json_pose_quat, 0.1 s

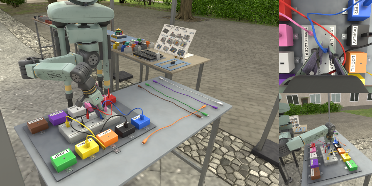R 661 -16 75, -12 33 -94, 94 35 1, 17. Base. Camera 1501 -171 628, -82 34 -46, 37 93 3
{"arm": {"position": [0.661, -0.016, 0.075], "rotation": [0.143, -0.561, -0.809, -0.103], "gripper": 0.017}, "base": [0.000, 0.000, 0.000]}

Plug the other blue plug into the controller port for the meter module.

{"arm": {"position": [0.662, -0.017, 0.074], "rotation": [0.144, -0.562, -0.809, -0.098], "gripper": 0.008}}
